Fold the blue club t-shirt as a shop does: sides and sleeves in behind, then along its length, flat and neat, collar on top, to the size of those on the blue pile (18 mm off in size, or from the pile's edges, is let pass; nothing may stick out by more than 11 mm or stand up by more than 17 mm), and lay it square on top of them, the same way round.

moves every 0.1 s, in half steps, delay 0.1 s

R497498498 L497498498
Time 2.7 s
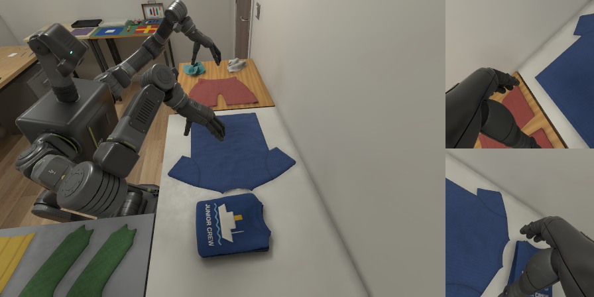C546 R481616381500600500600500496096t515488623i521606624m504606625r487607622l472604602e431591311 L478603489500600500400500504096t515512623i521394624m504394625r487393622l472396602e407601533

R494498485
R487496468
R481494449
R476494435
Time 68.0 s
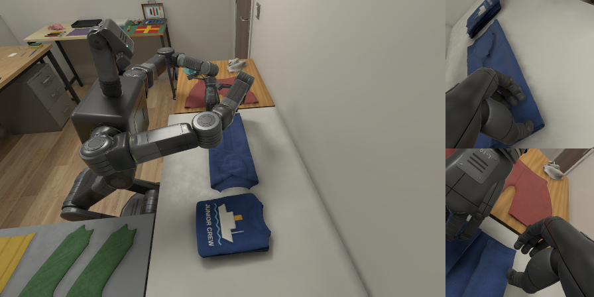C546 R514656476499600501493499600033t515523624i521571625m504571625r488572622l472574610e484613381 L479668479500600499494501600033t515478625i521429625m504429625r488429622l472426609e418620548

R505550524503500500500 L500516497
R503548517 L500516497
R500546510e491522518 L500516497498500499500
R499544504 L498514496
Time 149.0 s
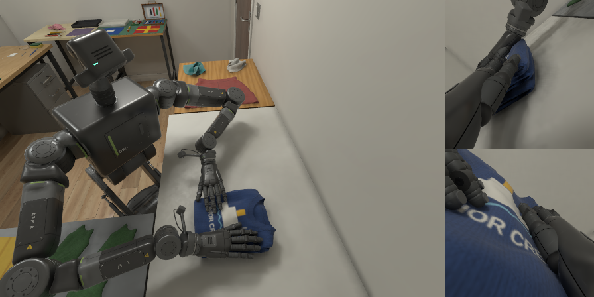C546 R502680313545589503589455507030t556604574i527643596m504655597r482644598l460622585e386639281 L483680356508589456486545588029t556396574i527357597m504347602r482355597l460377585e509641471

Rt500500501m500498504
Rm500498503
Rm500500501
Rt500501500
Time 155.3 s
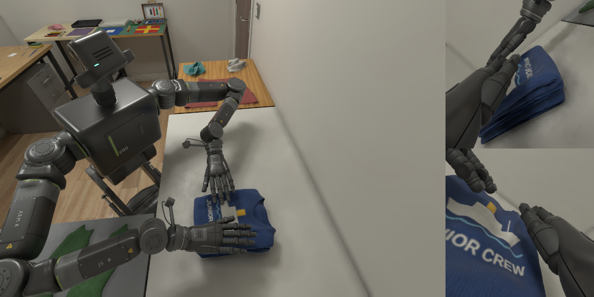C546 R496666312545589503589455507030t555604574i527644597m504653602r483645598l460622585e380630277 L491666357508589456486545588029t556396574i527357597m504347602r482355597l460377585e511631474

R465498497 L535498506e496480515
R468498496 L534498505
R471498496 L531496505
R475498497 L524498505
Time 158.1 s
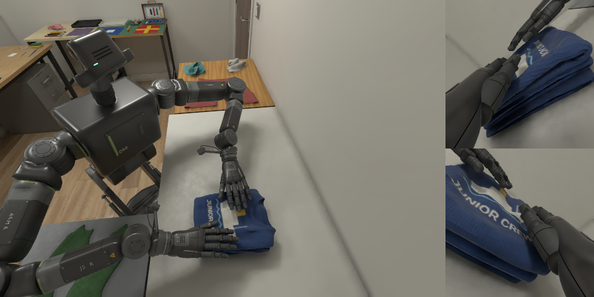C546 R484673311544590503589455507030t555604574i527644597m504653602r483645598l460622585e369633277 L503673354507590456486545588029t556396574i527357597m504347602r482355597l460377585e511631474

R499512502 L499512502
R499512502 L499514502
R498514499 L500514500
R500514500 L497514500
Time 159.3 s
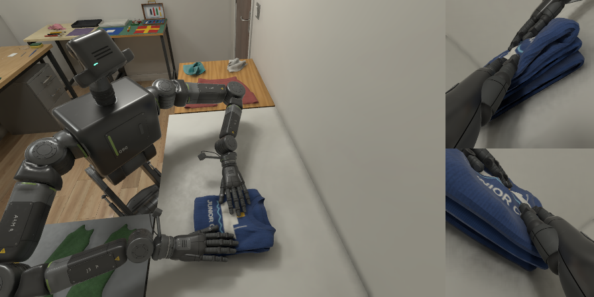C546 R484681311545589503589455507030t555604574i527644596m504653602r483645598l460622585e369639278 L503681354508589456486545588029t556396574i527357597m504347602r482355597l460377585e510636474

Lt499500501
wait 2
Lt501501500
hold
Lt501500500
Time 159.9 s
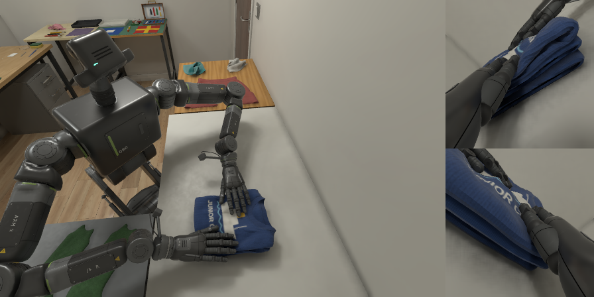C546 R484681311545589503589455507030t555604574i527644596m504653602r483645598l460622585e368639278 L503681354508589456486545588029t555396575i527357597m504347602r482355597l460377585e510636473

hold
hold
Lt499500500
hold
hold
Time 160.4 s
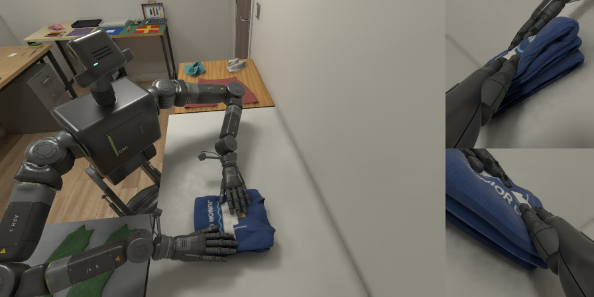C546 R484681311545589503589455507030t555604574i527644596m504653602r483645598l460622585e368639278 L503681354508589456486545588029t556396574i527357597m504347602r482355597l460377585e510636473

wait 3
Rt499500500
Rt498501500
Rt498501500
Rt498501500 L499500502t501500500
Rt498500500
Rt498500500
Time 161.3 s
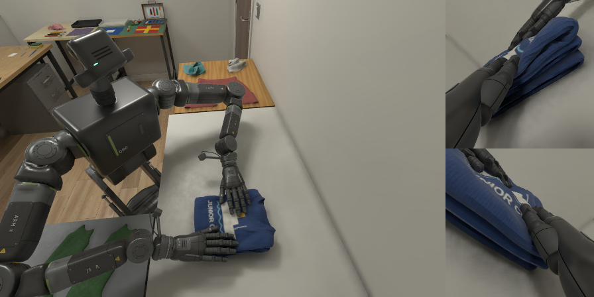C546 R484681311545589503589455507029t553605574i527644596m504653602r483645598l460622585e368639278 L503681354508589456486545588029t556396574i527357597m504347602r482355597l460377585e510636473

hold
Rt498501500
hold
Rt499500500
Rt501499500
Lt499500500
hold
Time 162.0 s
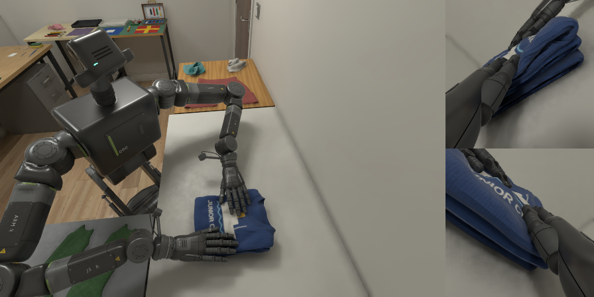C546 R484681311545589503589455507029t551605574i527644596m504653602r483645598l460622585e368639278 L503681354508589456486545588029t556396574i527357597m504347602r482355597l460377585e509636474

hold
hold
hold
Lt501500500
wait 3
Rt500500501
hold
hold
Rt499500500
hold
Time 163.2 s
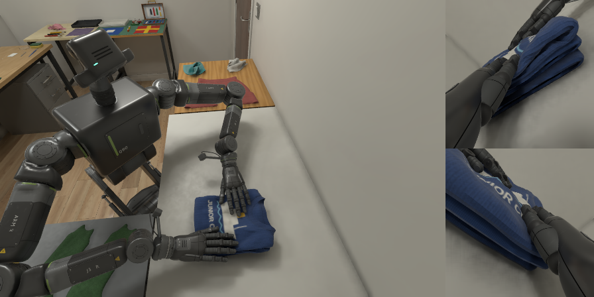C546 R484681311545589503589455507029t551605575i527644596m504653602r483645598l460622585e368639278 L503681354508589456486545588029t556396574i527357597m504347602r482355597l460377585e509636474

hold
Rt499501500 Lt500501501
Rt498501500
Rt500501499
Rt501500499
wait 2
Lt499500499
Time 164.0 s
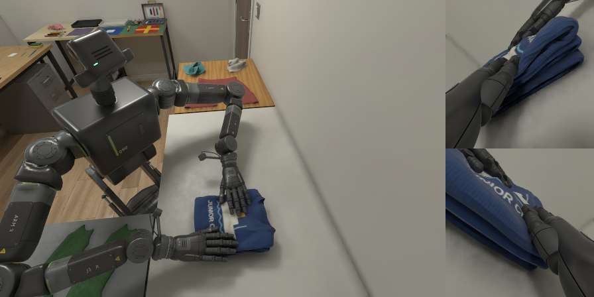C546 R484681311545589503589455507028t551605574i527644596m504653602r483645598l460622585e368639278 L503681354508589456486545588030t555397575i527357597m504347602r482355597l460377585e509636474

Rt500500501 Lt498499499
R500496500 L499496502
R500492500 L499492502t498499500
R500488500 L499488502t496499500
R497486500t501499500 L500486500t500499500
R497484500t503499500 L497484500t502500500
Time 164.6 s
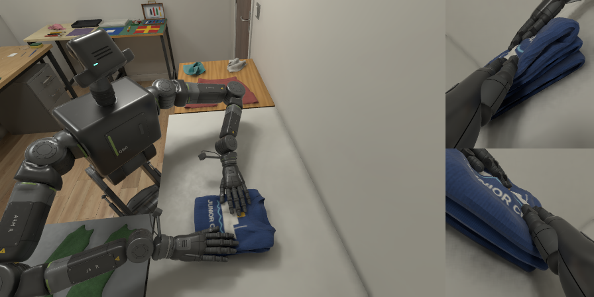C546 R484680311545589503589455507028t551605575i527644596m504653602r483645598l460622585e369638278 L503680354508589456486545588028t552395574i527357597m504347602r482355597l460377585e510635474

R499482502t504499500 L497482500t504501500
R499480502 L497480500
R499480502e504482495 L499480502
R499482502t501500500 L499482502
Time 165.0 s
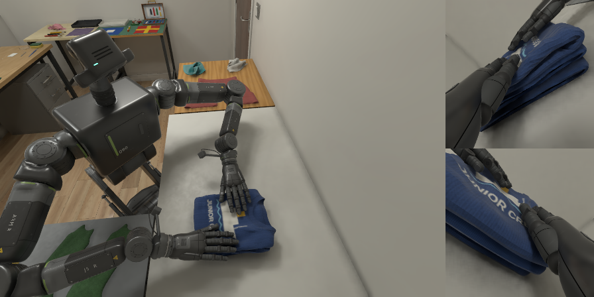C546 R484677311544589503589455507029t555604575i527644596m504653602r483645598l460622585e369636278 L503677354508589456486545588029t555396574i527357597m504347602r482355597l460377585e510634474

R499484502 L499482502
R497486500t501500500 L500484500
R497486500t499500500 L500486500
R499484502t499500500 L497486500e504486498
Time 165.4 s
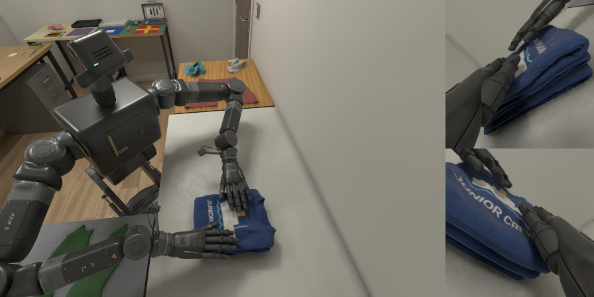C546 R484674311544590503589455507030t557604574i527644596m504653602r483645598l460622585e369634277 L504674354508589456486545588029t556396574i527357597m504347602r482355597l460377585e510632474

R500482500500500503500t499500500 L499484502
R498478499499500504500 L499480504500502500500
R497472500500500507500 L500478507
R496468502500500507500 L500474510500502500500
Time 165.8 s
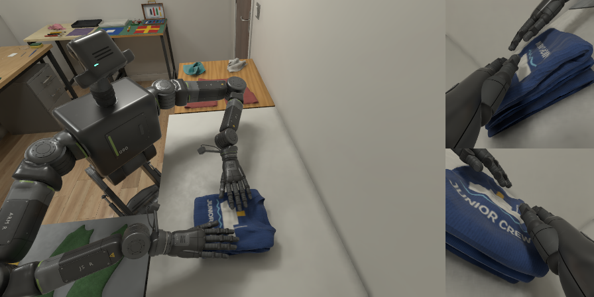C546 R484671311543590503590457507030t555604574i527644596m504653602r483645598l460622585e369631276 L504672355507590456486545588029t556396574i527357597m504347602r482355597l460377585e511629474

R494462501500498507500 L502472514500502500500
R494458498498498509500 L506470519500504500500
R492454497498498509500 L507472525
R492452497499500512500 L507472530500504500500
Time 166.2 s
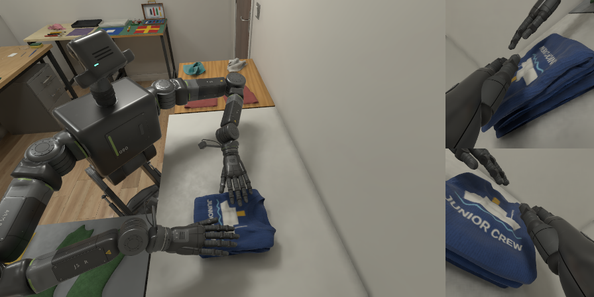C546 R483665310538592503592461508030t555604574i527644596m504653602r483645598l460622585e370625275 L504667357507590456487545589029t556396574i527357597m504347602r482355597l460377585e510625477

R490452497499500512500 L507474535500504500500
R491448496499498512500e506454499 L509474539500504500500
R489446494499498512500e504454501 L510476540500504500500
R489444494499498512500 L512478541500504500500
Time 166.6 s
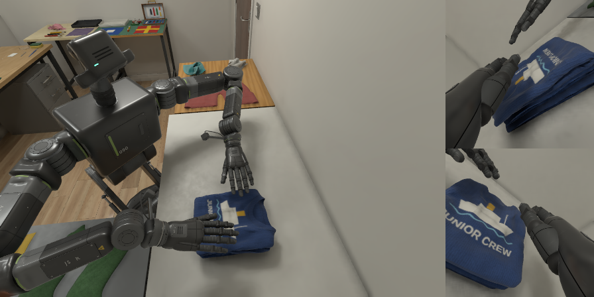C546 R481656310531595503595469509030t555604574i527644596m504653602r483645598l460622585e371617275 L506662363505590456490545589029t556396574i527357597m504347602r482355597l460377585e507620484

R486444495499500512500 L512482544502504501500
R485444494498500513500 L513484547502504501500
R485442494498498513500 L513482547500506500500
R485442494498498513500 L513482547500506500500
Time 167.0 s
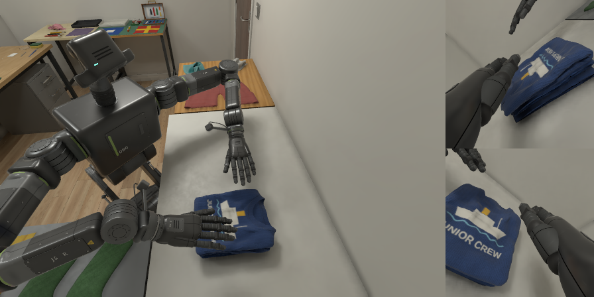C546 R479645308523597502597477509030t555604574i527644596m504653602r483645598l460622585e371610275 L509658372504590456492544589029t556396574i527357597m504347602r482355597l460377585e502616492

R485444494499498512500 L511484546
R485444494499498512500 L511486546500504500500
R483444493500498513500e510464507 L511488546501506498500
R485446494499500512500 L511488543
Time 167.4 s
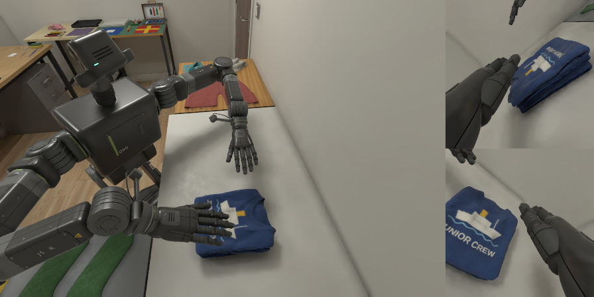C546 R476635307515599501598485511030t555604574i527644596m504653602r483645598l460622585e373604276 L511656381503590456495544589029t556396574i527357597m504347602r482355597l460377585e496616500

R485448494499500512500 L509488542500504500500
R485452494499500512500 L509490542502504501500
R485454494499498512500 L510490540500504500500
R486458495497498510500 L508492536500504500500
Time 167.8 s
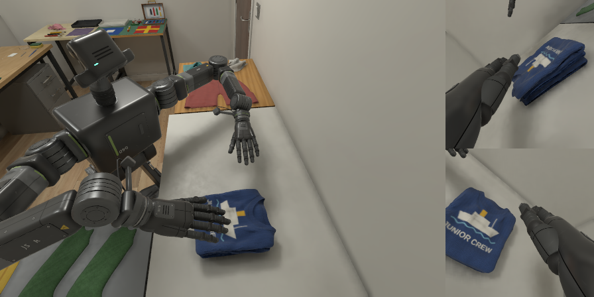C546 R473625306507600501599493512030t555604574i527644596m504653602r483645598l460622585e374598277 L514654389502590456498544590029t556396574i527357597m504347602r482355597l460377585e490617506

R486460495498498509500 L508492533500504500500
R488464496500500507500 L507492530
R488468496500500507500 L505492526500502500500
R491472496498500506500 L503494522502502501500
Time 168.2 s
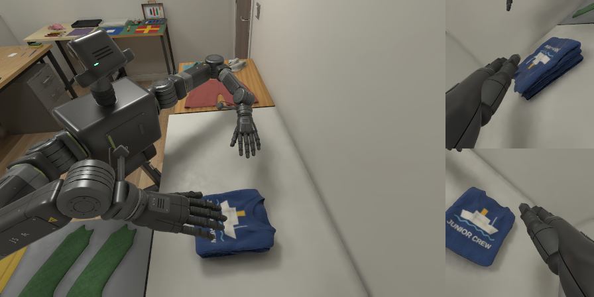C546 R470617305500600500599500513030t555604574i527644596m504653602r483645598l460622585e376594279 L516652396501590456500544590029t556396574i527357597m504347602r482355597l460377585e486617509

R491476496499500504500 L504494518
R492484497500500503500 L503496512500502500500
hold
hold
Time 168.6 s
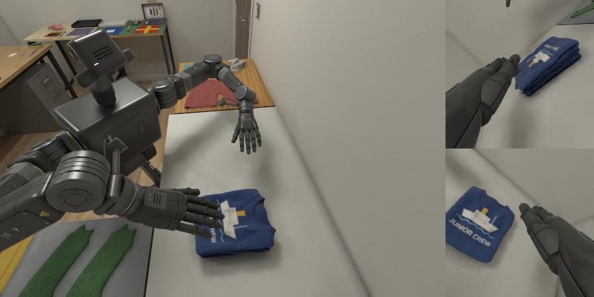C546 R469613304497600500599503513030t555604574i527644596m504653602r483645598l460622585e377592279 L517652400500590456501544590029t556396574i527357597m504347602r482355597l460377585e484617511

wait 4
R497498498 L496496499
hold
hold
L497498500
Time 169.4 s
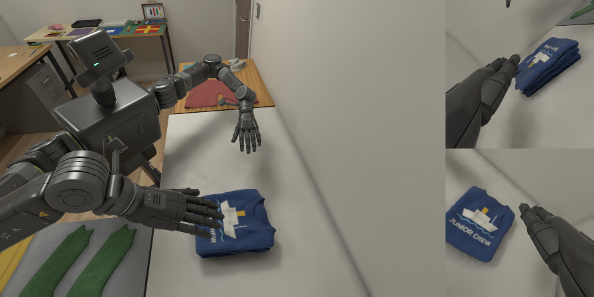C546 R469613304497600500599503513030t555604574i527644596m504653602r483645598l460622585e377592279 L517652400499590456501544590029t556396574i527357597m504347602r482355597l460377585e484617511

hold
Rt501500500i500499501
Rt513491506i499494507m500497503
Rt523465522i497486514m500488511r501494507l501499502
Rt511435540i495472522m500475518r503484514l503497505
Rt474415543i496471519m500464517r504476517l507491511
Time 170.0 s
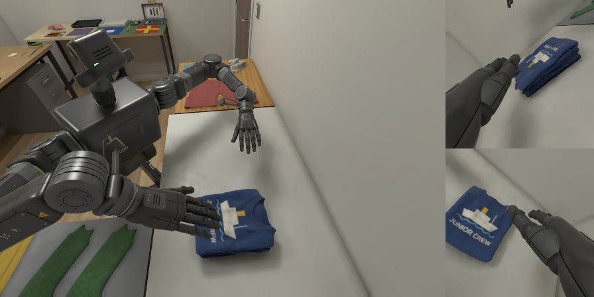C546 R469613304497600500599503513042t574582588i525633608m504645610r483641602l461622586e377592279 L517652400499590456501544590029t556396574i527357597m504347602r482355597l460377585e484617511

Rt445421527m500468511r503473515l510484515
Rt449449508i499489505m500480504r502481509l508487511
Rt473475498r501488505
Rl501497502
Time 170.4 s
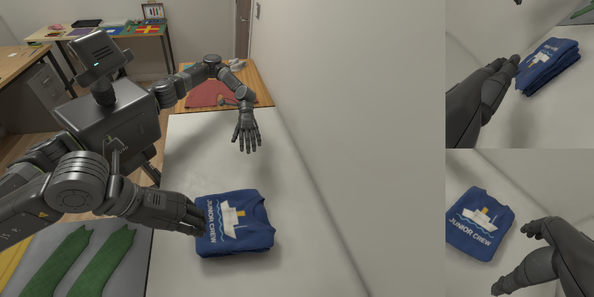C546 R469613304497600500599503513096t523494625i521607624m504607625r487611620l471607600e377592279 L517652400499590456501544590029t556396574i527357597m504347602r482355597l460377585e484617511

Rt495496499
hold
Rt497500500 Lt512510505i499505506m500503503r500501501l500500501
Lt523535522i497517516m500514512r501507507l501501503
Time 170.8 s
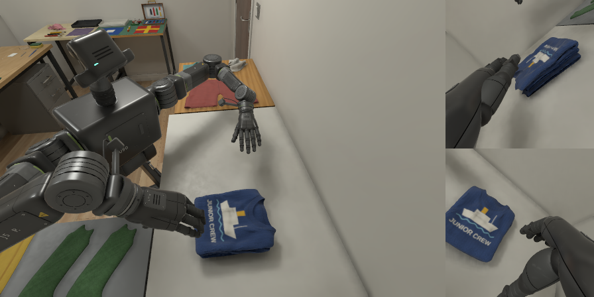C546 R469613304497600500599503513096t516487623i521606624m504606625r487607622l472602604e377592279 L517652400499590456501544590029t556396574i527357597m504347602r482355598l460377585e484617511

Lt512564540i496525521m500527518r503512511l503505507
Lt475585544i496530520m500536517r504527519l507511512
Lt445580528m500526511l509512511
Lt451548510m500518504r502515508l508512510
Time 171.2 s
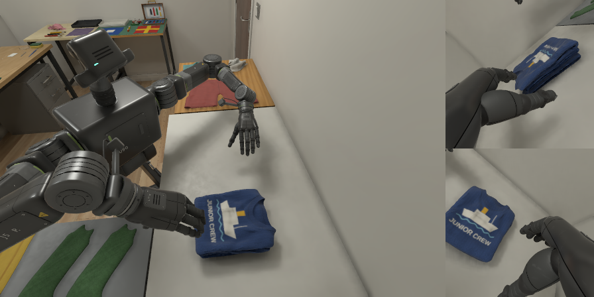C546 R469613304497600500599503513096t515488623i521606624m504606625r487607622l472602604e377592279 L517652400499590456501544590084t547487625i522390623m504385624r486380617l467387596e484617511

Lt473526498m500509502r501513505
Lt489511497r501509503l502505503
Lt493505498
R497498500t500503501i500498501m500497501r500497500l500501500
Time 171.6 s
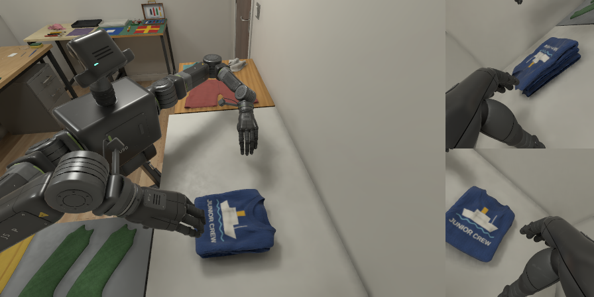C546 R469613304497600500599503513096t515488623i521606624m504606625r487607622l472602604e377592279 L517652400499590456501544590096t519511623i521393624m504394626r487392621l472398604e484617511

R503500500t500505502m500498501 L497498498503500500500
R511500498t500502500m500497500l500499501 L496498495
R518502496t499501501i500497501m500499500r500496500 L495500494504498501500
R522504497500502500500t499506502i500494502m500498500r500493500l500496502e516494505 L496500492504498501500
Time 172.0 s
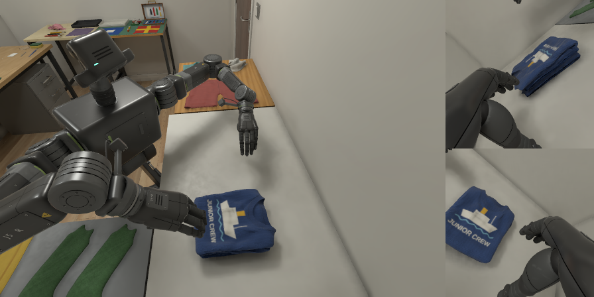C546 R471613303497600500599503513096t516492624i521604625m504603625r487604622l472601604e378592279 L517652399500590457501543590096t515512623i521394624m504394626r487393622l473399604e484617511

R525506496t500504500i500498500m500498500r500498500l500498501 L494500491506498499500
R528504496498502499500t500504500i500498500m500496500r500496500l500497501 L494500491506498499500
R531506495i500495499m500496500r500495500 L493502490507498500500
R535508493t500504500i500495499m500495500l500497501 L494502488507498500500
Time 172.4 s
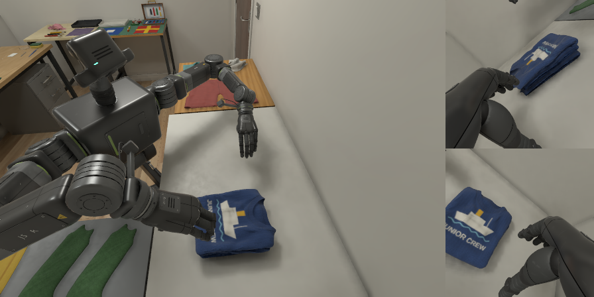C546 R476615303496600500599504511087t515496625i521596627m504600625r487598622l473595607e382591280 L516653398500592460499540592096t515512623i521394624m504394626r487393622l473399604e486616509

R538510493501502498500t500506499i500495498m500495500r500495500 L492502487507498500500
R540512493t500507499i500500499m500493500r500495500l499499501 L494502485507498500500
R542512494500504497500t500503500i500497500m500495500r500495500 L494502485510498500500
R544514495t500504500i500495500m500495500r500495500l499498500 L494504485510496500500
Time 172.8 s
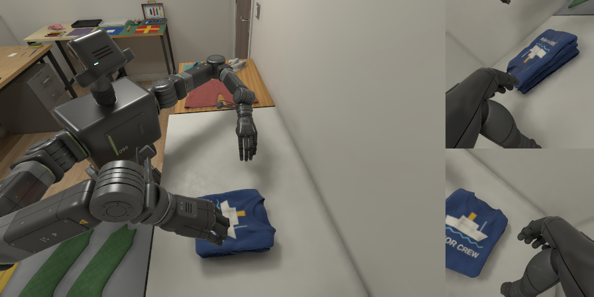C546 R484617301497600500599503511073t515504625i521592625m504592625r488591622l473590609e388592282 L515654395500594465498535594096t515512623i521394624m504394626r487393622l473399604e489616507

R545516493498504499500t500504500m500495500r500495500 L492506484510496500500
R548520493i500496500m500495500r500495500l500495500e541500515 L492506484510496500500
R548522493501502498500t500504500i500495500m500495500r500495500 L492506484510498500500
R548522493501502498500t500504500m500495500r500495500l500495500 L492506484510498500500
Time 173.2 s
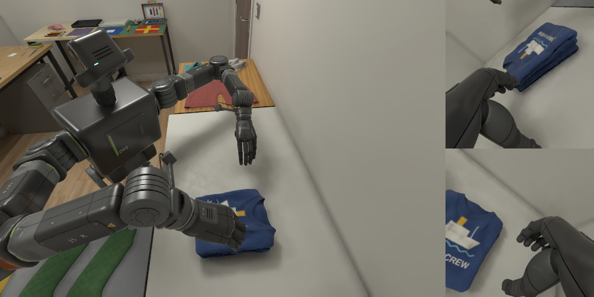C546 R494621300497600500600503508064t515507625i521585626m504586625r488585622l472585609e396593284 L515655393501596472496528596096t515512623i521394624m504394626r487393622l473399604e492616504

R548524493500504497500t500504500i500495500m500495500r500495500 L492506484510496500500
R546528495t500504500i500495500m500495500r500495500l500495500 L493506482510496500500
R546532495500504497500t500504500i500495500m500495500r500496500 L493508482510496500500
R546532495t500506500i500495500m500495500r500495500l500495500 L493508482512496501500e523488475
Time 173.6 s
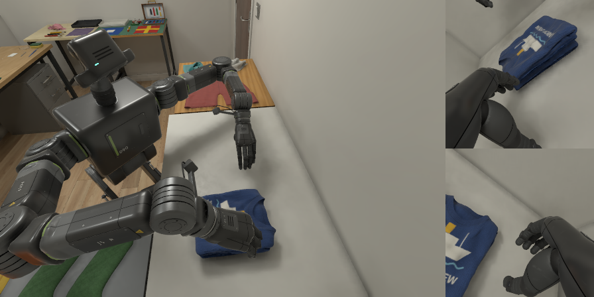C546 R504626299498600500600502507052t515512625i521579626m504580626r488578622l472580609e404595287 L514657390501598479493521597096t515512623i521394624m504394626r487393622l473399604e496616500

R545536496t500504500i500495500m500495500r500495500l500496500 L493508482512498501500
R542536497498504499500t500506500i500495500m500495500r500495500l500495500 L494508485513498500500
R540540497i500495500m500495500r500496500l500496500 L494510485511496498500
R537540497500504497500t500507500i500495500m500495500r500495500l500495500 L492508484510496500500
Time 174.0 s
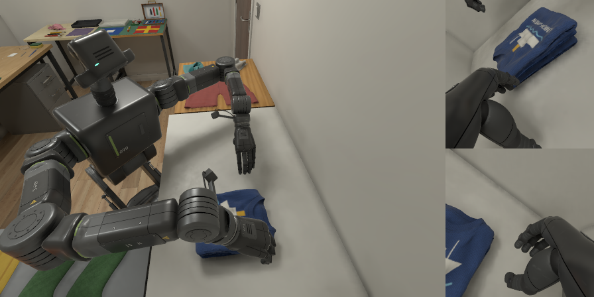C546 R513634298498600500600502504039t515519625i521572626m504573626r488572622l472574609e412599291 L513660387501599487491513599096t515512623i521394624m504394626r487393622l473398604e500614495

R533544499i500495500m500495500r500495500l500496500 L492508484510496500500
R530546500501502498500t500505500i500494500m500495500r500495500l500495500 L495508484512498501500
R527546500500504500500t500505500i500495500m500495500r500496500l500496500e527520520 L495510484512498501500
R524546501t500505500m500496500e523518519 L495510486510496500500
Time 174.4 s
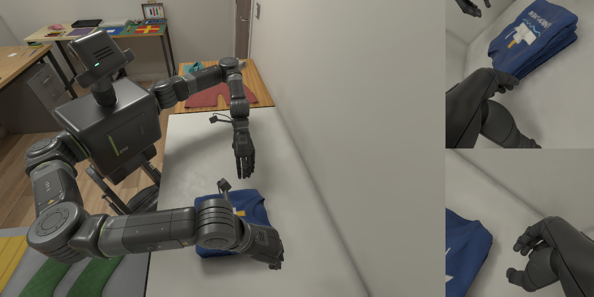C546 R520643298499600500600501503026t515525625i521566626m504567626r488566622l472568609e418604295 L512662384500600494489506599096t515512623i521394624m504394626r487393622l473398604e504613490

R519546501500502497500t500502500m500499500 L494508488508496499500
R516546502500502497500t500507498i500496499m500498499 L494508488507498500500
R512544501t500502500i500499500 L495508486
R510542503i500501500m500499500 L495508486
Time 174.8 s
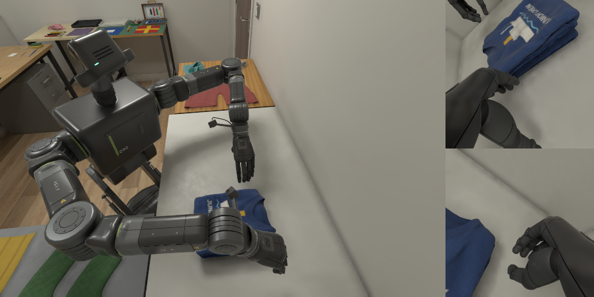C546 R525652298500600500600500501017t515531624i521562625m504564625r488564622l472566609e422608297 L511664382500600500487500599096t515512623i521394624m504394626r487393622l473398604e507611485

R508542503 L496506489
R505538504 L496506489
R502536501 L497506490
R500532503 L497504490
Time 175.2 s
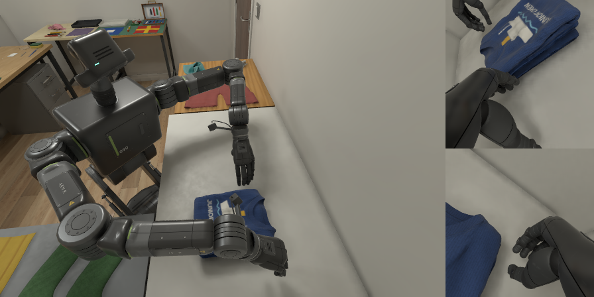C546 R526661299500600500600500501018t515530625i521563625m504563625r488564622l472566609e424613299 L511666380500600500487500599096t515512623i521394624m504394626r487393622l473398603e508612482

R500528503 L498504493
R498524503 L498502493
R498520503 L498502493
R496516502
